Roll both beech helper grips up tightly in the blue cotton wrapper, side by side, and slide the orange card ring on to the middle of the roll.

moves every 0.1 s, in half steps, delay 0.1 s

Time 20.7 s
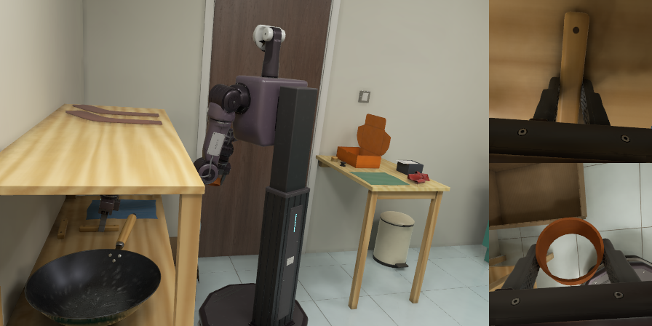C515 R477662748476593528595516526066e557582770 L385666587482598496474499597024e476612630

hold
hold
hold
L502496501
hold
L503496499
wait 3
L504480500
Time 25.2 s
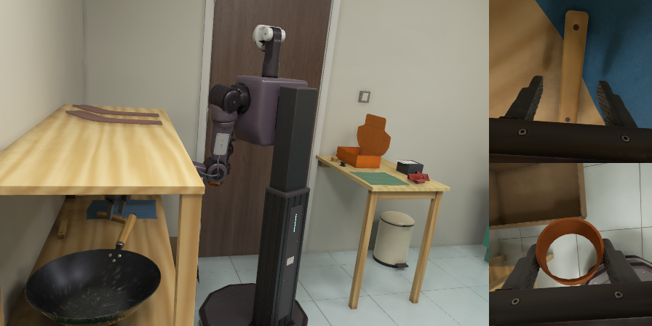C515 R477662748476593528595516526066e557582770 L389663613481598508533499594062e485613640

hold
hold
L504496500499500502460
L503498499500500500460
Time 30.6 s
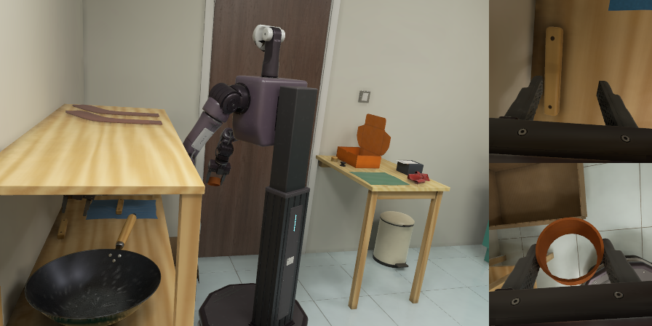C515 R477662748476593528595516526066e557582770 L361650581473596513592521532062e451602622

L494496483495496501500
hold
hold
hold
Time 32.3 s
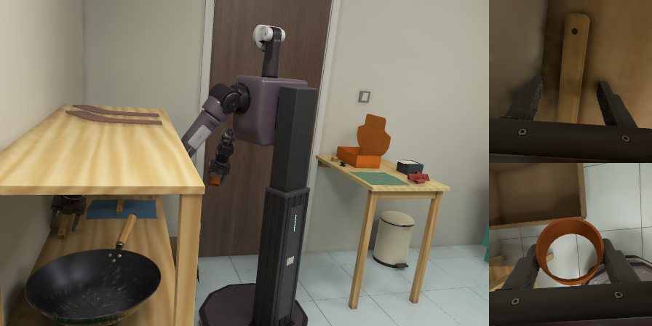C515 R477662748476593528595517526066e557582770 L353664579472596507591524533062e449599614

L503498499502500501460
L502498501500500500469
L502496501
hold
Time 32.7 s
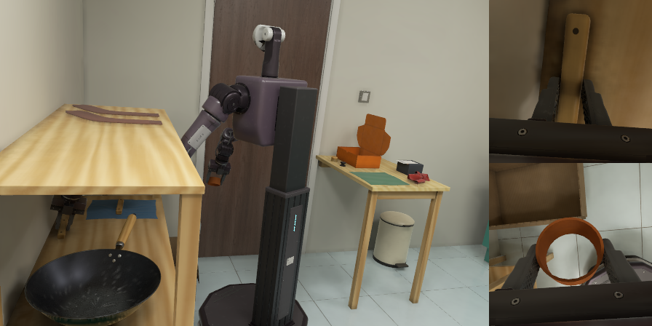C515 R477662748476593528595517526066e557582770 L353664578472596508591524534025e448599614

hold
hold
hold
L506482501
L509464508499500502500
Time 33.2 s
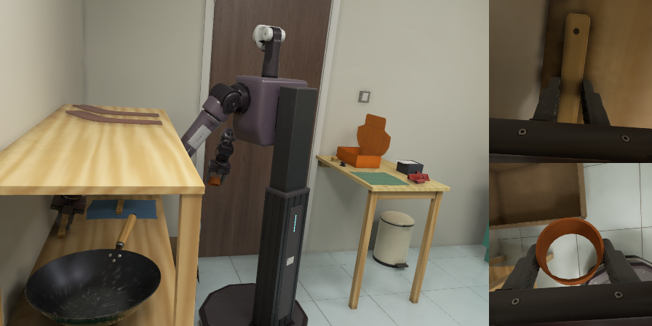C515 R477662748476593528595516526066e557582770 L353664579472596508591524534024e448599614

L518462536496498514500e541536552
L531472567492496525500e578554580
L542488594489494535500
L546498608488494537500
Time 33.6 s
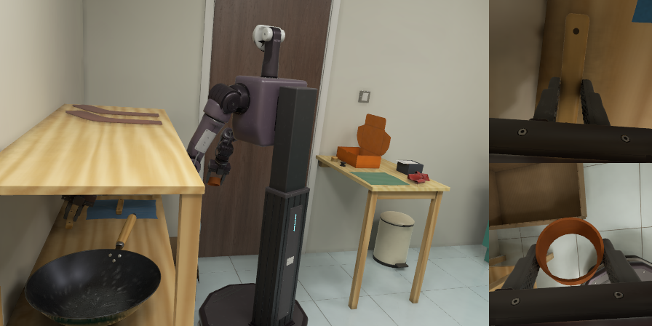C515 R477662748476593528595516526066e557582770 L358657589459591503586537534024e458606625

L550504613491498527500
L553500615496502514500e601512533
L557496617501506494500e570504520
L561490617505510475500
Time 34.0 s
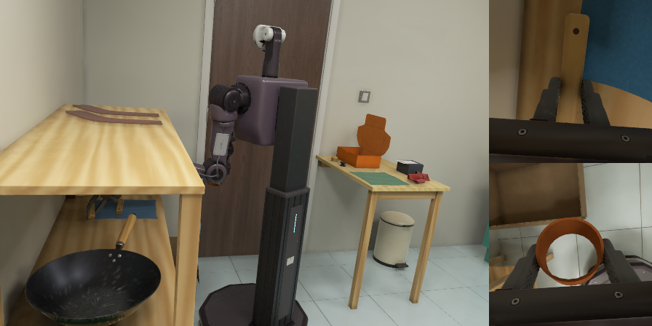C515 R477662748476593528595517526066e557582770 L369657614446584498579552532024e485613637

L563486614510514464500
L563482606513516459500
L550484580511512465500
L533488550507508476500
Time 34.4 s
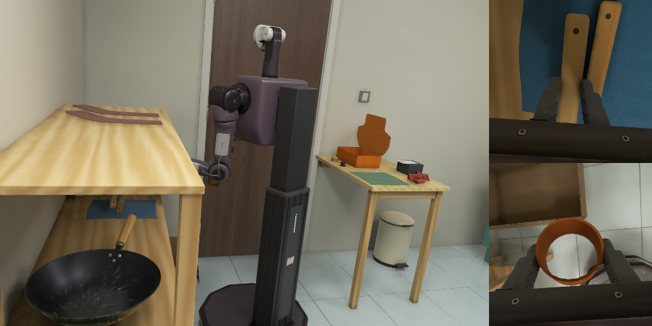C515 R477662748476593528595517526066e557582770 L382654638469595508592528527024e490613638

L516492523505504487500
hold
hold
hold
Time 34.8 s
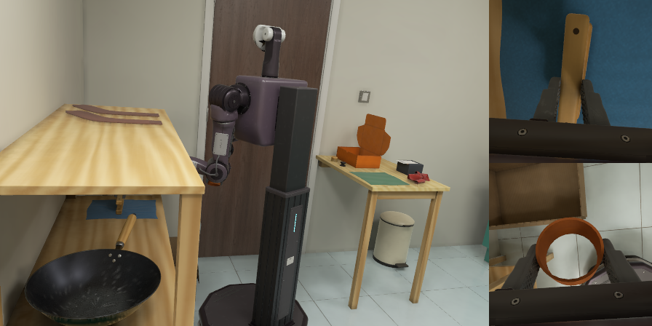C515 R477662748476593528595517526066e557582770 L385653643477597512595519525024e487613640

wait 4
L501500498
hold
hold
hold
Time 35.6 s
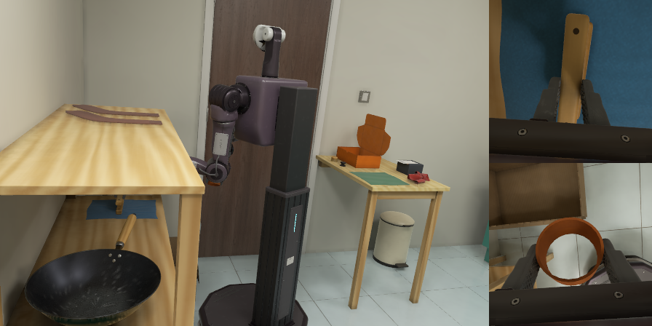C515 R477662748476593528595517526066e557582770 L385654643477597512595519525024e487613640

L504508500
L504518500
L505522499500502500500
L505522499500502500518
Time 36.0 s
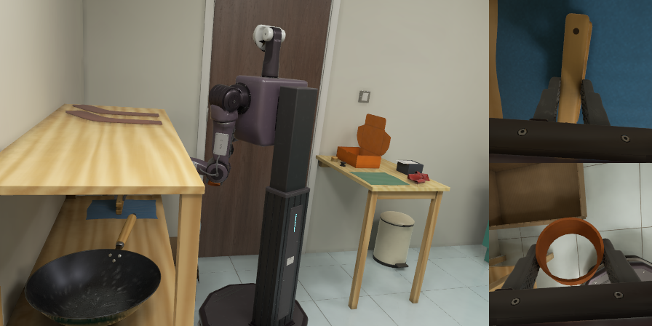C515 R477662748476593528595517526066e557582770 L385656643477597512595519525024e488613640

L504514500
hold
hold
hold
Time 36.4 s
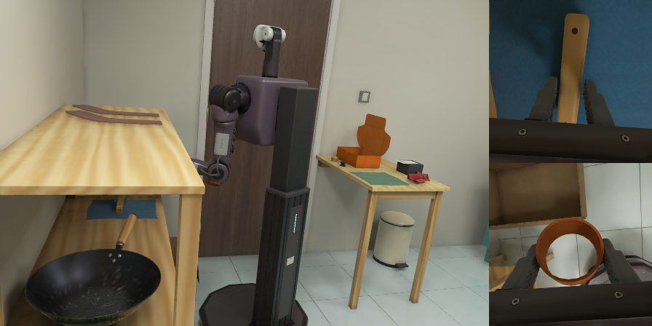C515 R477662748476593528595517526066e557582770 L386659643477597512595519524037e488613640

hold
L503494499498500499500
L503484499499500490500
L498472499496500479500
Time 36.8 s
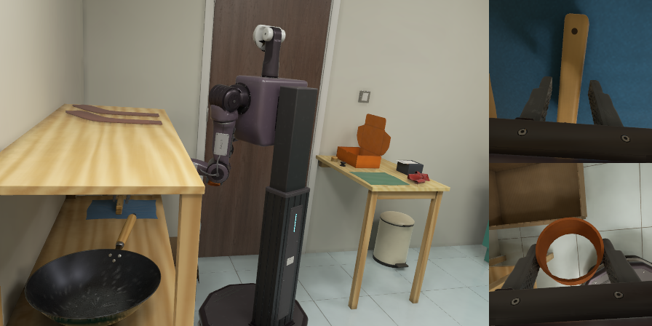C515 R477662748476593528595517526066e557582770 L386659643479597511595518524042e488613640

L476464498490500473500
L451466492487500471492
L423492485489500480500
L403520483489500491500
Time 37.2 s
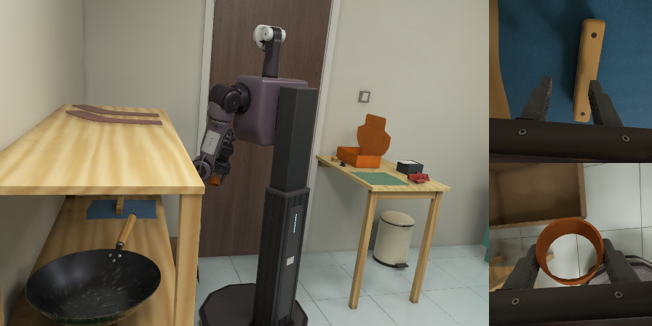C515 R477662748476593528595517526066e557582770 L378652642498600504597501524042e472611635

L407542485
L418550489
L443542494
L467524497
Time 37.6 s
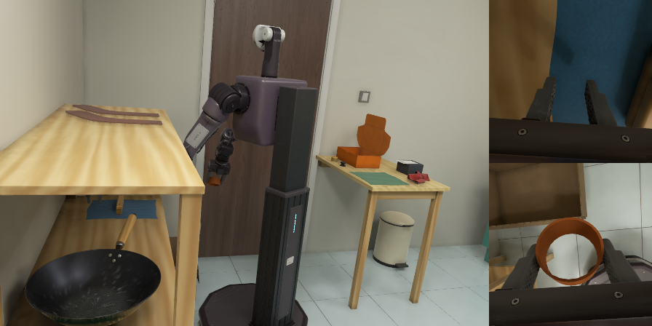C515 R477662748476593528595516526066e557582770 L358662639501600500597499524034e450602633

L487510499
hold
hold
hold
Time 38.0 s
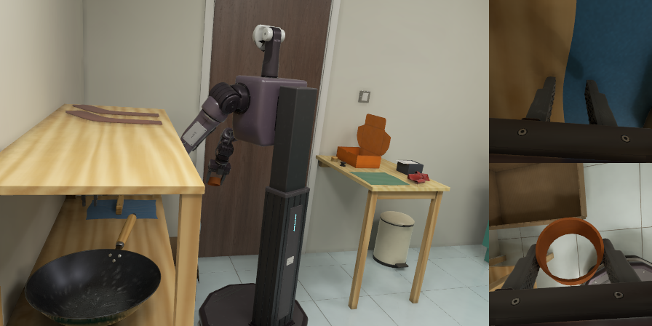C515 R477662748476593528595517526066e557582770 L355664638500600500597500524034e445598633

hold
hold
L503498502
hold
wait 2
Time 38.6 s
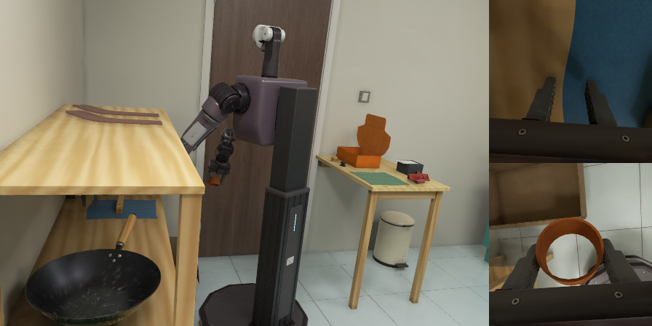C515 R477662748476593528595516526066e557582770 L355664639500600500597500524034e445598633

L498504499
L494512499
L497512498
L503512499500500500466
